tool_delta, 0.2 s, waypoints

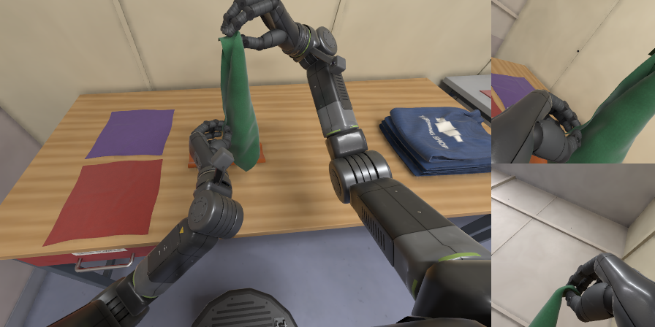R -21 143 403, -88 20 -43, -18 -98 -9, 0, tips 16 47 121, 21 60 126, 4 57 124, -13 54 122, -28 56 109. L -48 328 377, 45 17 88, 87 14 -48, 1, tips 17 -43 120, 21 -57 123, 4 -62 123, -13 -61 122, -28 -63 110. Base. Head -6 49. Camera 1388, 0 77 63, 100 0 0

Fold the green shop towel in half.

R500500500501500500500t502513494i499488496m500496498r500500500l500500500 L498503499500500500499t501492497i499505499m500503499r500502500l500502500 B500500500
